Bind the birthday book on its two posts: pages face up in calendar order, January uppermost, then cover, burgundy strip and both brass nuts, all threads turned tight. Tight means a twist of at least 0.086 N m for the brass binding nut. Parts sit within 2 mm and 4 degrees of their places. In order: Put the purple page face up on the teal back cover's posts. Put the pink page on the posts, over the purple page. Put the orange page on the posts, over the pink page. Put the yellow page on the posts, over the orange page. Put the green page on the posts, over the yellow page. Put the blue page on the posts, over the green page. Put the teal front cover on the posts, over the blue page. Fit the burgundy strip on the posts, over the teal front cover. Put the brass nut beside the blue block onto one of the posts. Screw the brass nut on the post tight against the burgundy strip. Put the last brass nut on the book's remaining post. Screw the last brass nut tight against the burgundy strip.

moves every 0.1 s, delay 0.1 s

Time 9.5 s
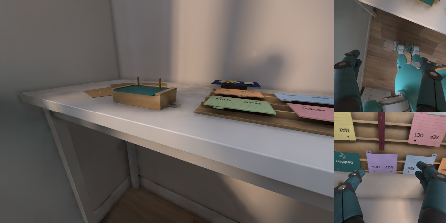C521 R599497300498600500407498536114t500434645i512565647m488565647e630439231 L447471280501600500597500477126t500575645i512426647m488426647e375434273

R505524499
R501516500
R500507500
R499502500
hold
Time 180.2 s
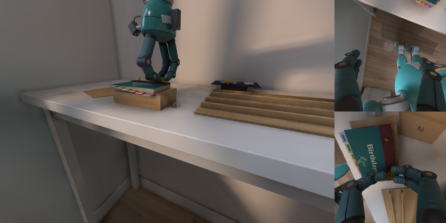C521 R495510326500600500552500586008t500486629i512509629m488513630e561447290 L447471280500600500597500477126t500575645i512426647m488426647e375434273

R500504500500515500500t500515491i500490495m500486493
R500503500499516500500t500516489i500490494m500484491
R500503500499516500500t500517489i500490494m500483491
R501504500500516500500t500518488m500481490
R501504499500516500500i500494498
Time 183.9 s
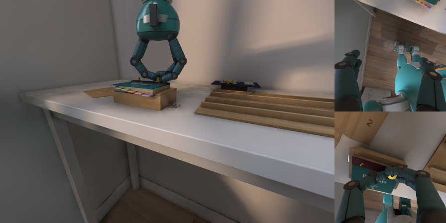C521 R494510327500600500599500490003t500488629i512499625m488516632e560445290 L447471280500600500597500477126t500575645i512426647m488426647e375434273

Rt500490500i500522504m500511498
Rt500492500i500525505m500508498
Rt500496500i500522504m500501499
Ri500507502m500496500
R501499500i500498501
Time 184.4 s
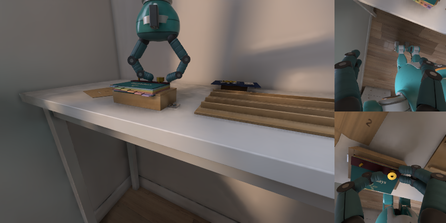C521 R495510327500600500599500490030t500478629i512526630m488525630e559445290 L447471280500600500597500477126t500575645i512426647m488426647e375434273

R503499499i500494500
R503499499499489500500
R501500499499469500500
R500500500500455500500
R500500500500451500500e501505501
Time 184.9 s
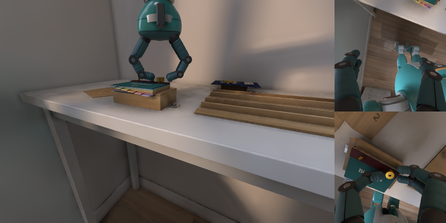C521 R496510326500600500598500519026t500478629i512522630m488521631e561446290 L447471280500600500597500477126t500575645i512426647m488426647e375434272

R500500500500450500500
R500500500500451500500
R500500500500461500500e501502500
R500500499500481500500
hold
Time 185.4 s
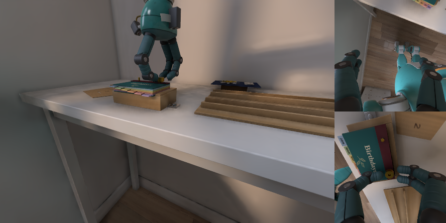C521 R496510326500600500555500583026t500478629i512521630m488521631e561449291 L447471280500600500597500477126t500575645i512426647m488426647e375434272

R500502500
R500500501500500500500
hold
hold
R500500499t500503500i500495500m500495500
hold
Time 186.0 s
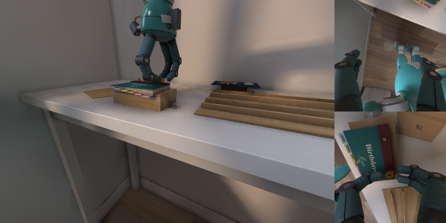C521 R496510326500600500554500584026t500478629i512521630m488521631e561449291 L447472280500600500597500477126t500575645i512426647m488426647e375434272

Rt500503500i500495500m500495500
Rt500503500i500495500m500495500
Rt500503500i500495500m500495500
Rt500503500i500495500m500495500
Rt500504500i500495500m500495500
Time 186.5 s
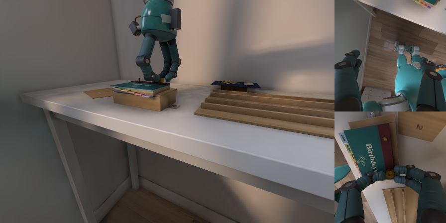C521 R496510326500600500554500584015t500482630i512514630m488514631e561449291 L447472280500600500597500477126t500575645i512426647m488426647e375434272

Rt500499500i500495500m500495500
R500501500t500500499i500499500m500499500
R500502499t500507496i500495497m500495497
R500503499499502500500t500515491i500490493m500490493
R500503499499506500500t500519488i500486491m500486491
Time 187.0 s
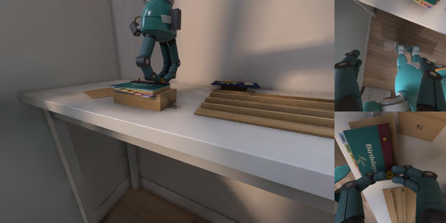C521 R496510326500600500554500584009t500484629i512511630m488510630e561449291 L447472280500600500597500477126t500575645i512426647m488426647e375434272

R500503500500508500500
R500503500500509500500t500518489i500484491m500485491
R500503500500510500500
R500504499500510500500i500485491
R500504499499509500500
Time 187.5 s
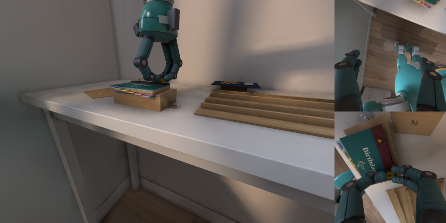C521 R495511326500600500567500575008t500485629i512510630m488510630e561449291 L447472280500600500597500477126t500575645i512426647m488426647e375434272

R501503499499506500500
R501503499499504500500
R500503499500504500500
R500504499500504500500
R500504499500503500500
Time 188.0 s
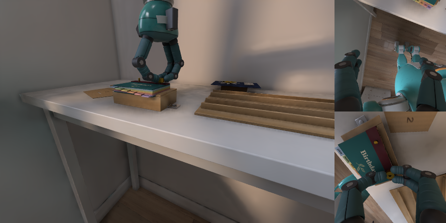C521 R495511326500600500573500568007t500485629i512509630m488510630e561449291 L447472280500600500597500477126t500575645i512426647m488426647e375434272

R501503499499503500500
R501503499499503500500
R501504499499504500500
R500503499500504500500
R500503499500503500500
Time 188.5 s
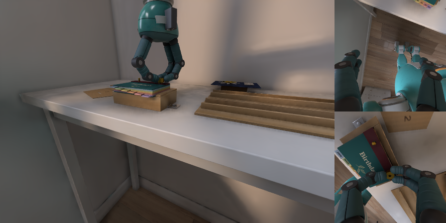C521 R495511326500600500577500564007t500485629i512508630m488510630e561449291 L447472280500600500597500477126t500575645i512426647m488426647e375434272

R500504499500503500500
R500504499499505501500t500519488m500482490
R500503498499508501500
R500503498499509500500
R501503499500509500500
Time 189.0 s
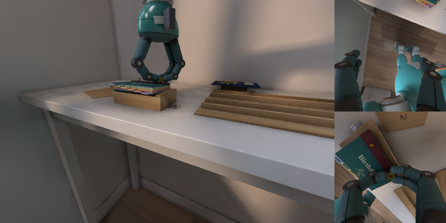C521 R495511326500600500583500556004t500487628i512508629m488509630e561449291 L447472280500600500597500477126t500575645i512426647m488426647e375434272

R501503499500509500500
R500500500500500500500
hold
hold
Rt500516490
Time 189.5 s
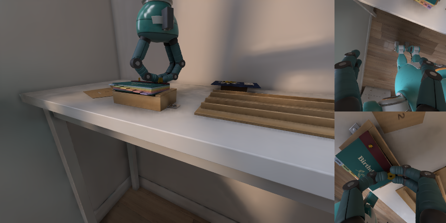C521 R495511326500600500585500553004t500487628i512507629m488509630e560449291 L447471280500600500597500477126t500575645i512426647m488426647e375434272

hold
Ri500488493m500484490
Rt500508496i500494497m500492496
Rt500499500i500499500m500499500
Rt500498500i500502500m500501500
Rt500498500i500503500m500502500
Rt500498499i500505500m500503500
Rt500493501i500513501m500510500
